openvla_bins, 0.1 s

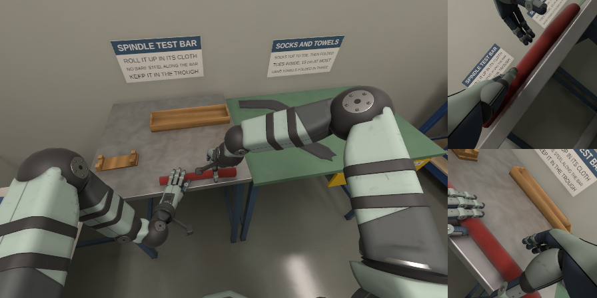R -39 71 681, -9 71 70, -29 -69 66, 81, tips 15 -9 104, 18 90 104, 4 90 105, -10 91 102. L -159 165 704, 4 20 98, -6 98 -19, 25, tips 47 -87 63, 23 -120 81, 4 -129 86, -15 -122 82. Base. Camera 1463, 0 -67 -74

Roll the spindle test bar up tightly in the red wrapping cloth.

127 128 130 128 128 128 233 128 131 127 128 125 128 128 125 128 128 126 128 128 128 128 128 128 128 67 128 128 128 128 128 128 128 128 128 128 128 128 128 128 128
